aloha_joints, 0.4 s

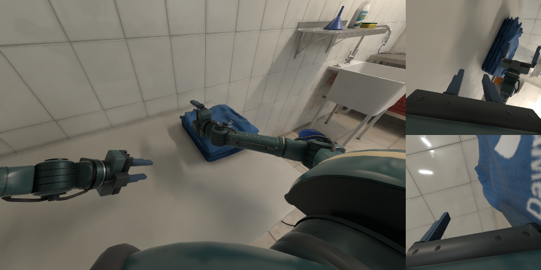R joints 41 53 -58 103 -22 -43 -3, 629 -274 940, 99 0 -12, -12 1 -99, 110. L joints 111 31 -132 115 -130 7 -42, 442 -10 914, 26 -72 -64, 21 -61 77, 41. Torso joints 359. Base. Head -28 40. Camera 104 -40 1297, 68 -36 -64, -47 -88 0
[1.937, 0.533, -2.311, 2.012, -2.267, 0.114, -0.730, 0.38, 0.718, 0.917, -1.009, 1.795, -0.378, -0.743, -0.051, 1.00, 0.359, 0.000, 0.000, 0.000, -0.489, 0.698]

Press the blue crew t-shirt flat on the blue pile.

[1.942, 0.531, -2.314, 2.012, -2.264, 0.111, -0.729, 0.38, 0.742, 0.911, -1.041, 1.798, -0.381, -0.762, -0.037, 1.00, 0.358, 0.000, 0.000, 0.000, -0.488, 0.698]
